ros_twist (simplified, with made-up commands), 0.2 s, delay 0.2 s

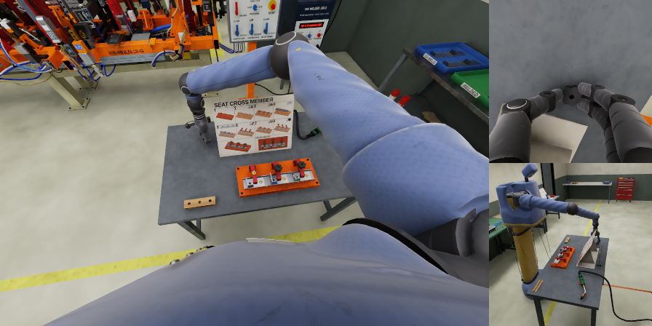R 823 122 30, 0 0 -100, 96 26 0, 24, tips 0 -24 176, 15 22 178, -15 23 178. Base. Head -8 58. Camera 127 -12 842, 52 -7 -85, -14 -99 0

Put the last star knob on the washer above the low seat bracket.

twist: {linear: {x: -0.013, y: 0.004, z: 0.107}, angular: {x: 0.00, y: 0.01, z: 0.17}}
gripper: {position: 0.009}
thumb: {thumb_x: 0.000, thumb_y: 0.000, thumb_z: 0.000}
index: {index_x: 0.000, index_y: 0.000, index_z: 0.000}
middle: {middle_x: 0.000, middle_y: 0.000, middle_z: 0.000}
cmd_vel: {linear: {x: 0.000, y: 0.000}, angular: {z: 0.00}}
head: {pan: 0.00, tilt: 0.00}
